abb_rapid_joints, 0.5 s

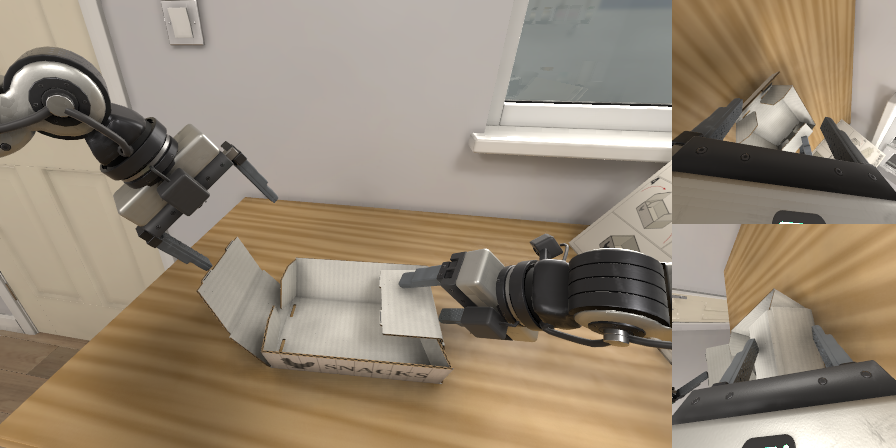R joints 92 62 -100 127 -127 37 -78, 471 -114 839, 60 53 -60, -5 -72 -69, 75. L joints 105 56 -86 110 -82 67 -86, 482 146 943, 40 -43 -81, 47 -66 58, 110. Torso joints 243. Base. Camera 130 4 1143, 88 3 -48, 4 -100 0
T_ROB_R: MoveAbsJ [92.1,61.8,-99.7,126.9,-126.9,37.0,-78.2], vmax, fine, tool0;
T_ROB_R: g_MoveTo 75.4;
T_ROB_L: MoveAbsJ [105.2,55.7,-86.2,110.3,-82.2,66.9,-86.2], vmax, fine, tool0;
T_ROB_L: g_MoveTo 110.0;
Set_torso [243.1];
Set_base [0.0,0.0,0.0];

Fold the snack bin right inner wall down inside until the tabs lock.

T_ROB_R: MoveAbsJ [92.4,61.5,-100.4,126.5,-125.9,38.1,-79.2], vmax, fine, tool0;
T_ROB_R: g_MoveTo 73.4;
T_ROB_L: MoveAbsJ [115.1,25.6,-92.6,90.3,-72.9,90.3,-42.4], vmax, fine, tool0;
Set_torso [242.0];
Set_base [-0.1,0.1,0.0];
